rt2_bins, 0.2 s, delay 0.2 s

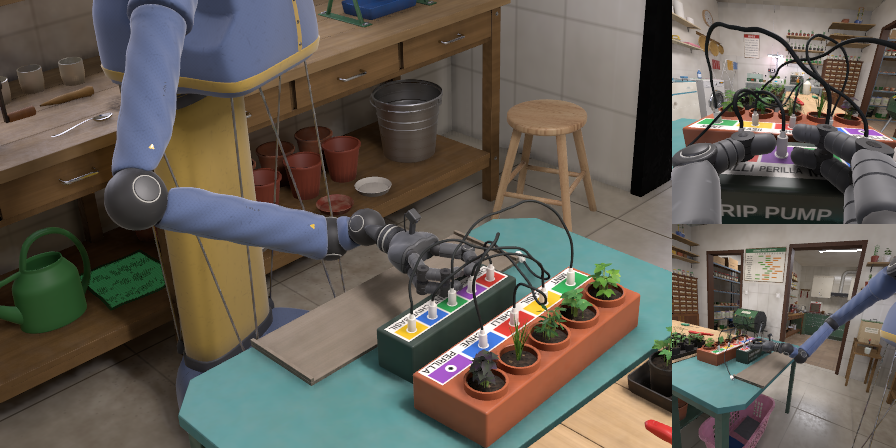R 823 -398 893, 97 -25 -6, -25 -97 1, 17, tips 0 -21 159, 15 19 160, -15 19 160. Base. Camera 1501 -1843 1878, -49 73 -47, 85 52 -7

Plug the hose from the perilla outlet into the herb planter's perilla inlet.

0 126 129 128 128 128 128 219 128 128 128 128 128 128 128 128 128 128 128 128
